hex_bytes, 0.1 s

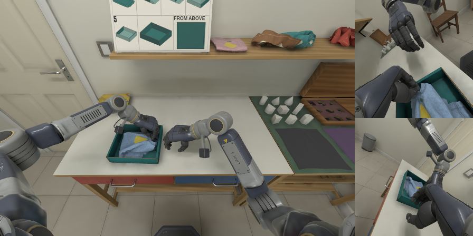R -11 512 317, -17 98 4, -96 -17 24, 31, tips 15 24 124, 21 70 125, 4 70 126, -13 71 122, -27 72 109. L -125 560 409, 3 100 0, -100 3 -4, 0, tips 13 -47 122, 23 -48 125, 4 -51 125, -13 -47 122, -28 -49 110. Base. Head 0 46. Camera 1445, 0 72 70, 100 0 0

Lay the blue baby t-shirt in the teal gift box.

800800800800800800AF38008008008008008008008008008008008008008008008007F27C5800800800FFF800800800800800800800800800800800800800800800800800800800800
